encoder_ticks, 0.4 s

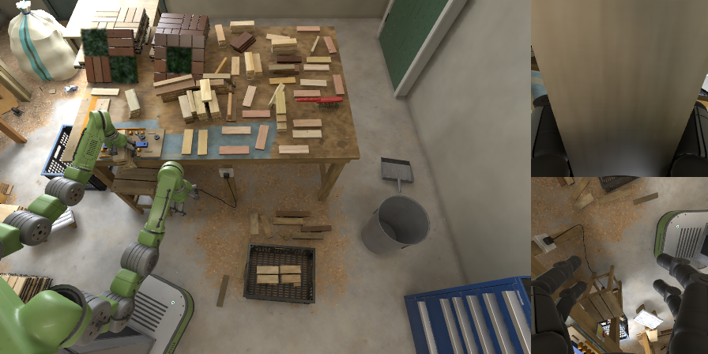R joints -6 6 70 40 111 159 -63, 559 -149 932, 0 0 -100, -100 0 0, 90, tips 18 -53 147, 18 53 147, -18 53 147, -18 -53 147. L joints 7 43 19 47 125 141 64, 659 263 900, 0 0 -100, -58 81 0, 43, tips 18 29 145, 18 -30 146, -18 -31 146, -18 29 146. Torso joints 667. Base. Camera 271 -635 2091, 42 17 -89, 41 -91 2
1982,2118,2849,2504,3310,3852,1327,90,18,-53,147,18,53,147,-18,53,147,-18,-53,147,2122,2537,2269,2588,3471,3657,2776,43,18,29,145,18,-30,146,-18,-31,146,-18,29,146,667,0,0,2048

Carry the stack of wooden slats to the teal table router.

1982,2119,2847,2504,3311,3851,1327,90,18,-53,147,18,53,147,-18,53,147,-18,-53,147,2122,2538,2269,2587,3469,3659,2775,29,19,1,133,17,7,132,-19,8,129,-19,-6,132,667,5,9,2047
